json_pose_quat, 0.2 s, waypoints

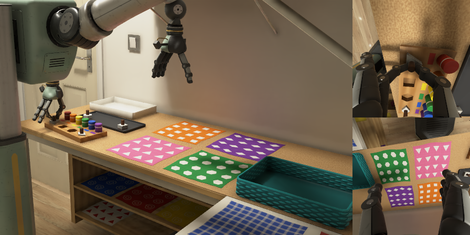R 380 -363 1111, 0 0 -100, 1 100 0, 126, tips 0 -75 145, 23 74 147, 0 74 147, -23 74 147. L 311 296 838, -1 1 -100, 100 -5 -1, 11, tips 0 16 144, 23 -87 141, 0 -13 146, -23 -86 142. Base. Camera -724 -1275 1373, 75 60 -28, 64 -77 3
{"right": {"position": [0.380, -0.363, 1.111], "rotation": [0.002, -0.003, -1.000, -0.002], "gripper": 0.126, "thumb": [0.000, -0.075, 0.145], "index": [0.023, 0.074, 0.147], "middle": [0.000, 0.074, 0.147], "ring": [-0.023, 0.074, 0.147]}, "left": {"position": [0.311, 0.296, 0.838], "rotation": [0.006, -0.724, -0.690, -0.002], "gripper": 0.011, "thumb": [0.000, 0.016, 0.144], "index": [0.023, -0.087, 0.141], "middle": [0.000, -0.013, 0.146], "ring": [-0.023, -0.086, 0.142]}, "base": [0.000, 0.000, 0.000]}

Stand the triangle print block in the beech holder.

{"left": {"position": [0.311, 0.296, 0.833], "gripper": 0.000, "thumb": [0.000, 0.008, 0.142], "index": [0.023, -0.088, 0.141], "middle": [0.000, -0.002, 0.142]}}
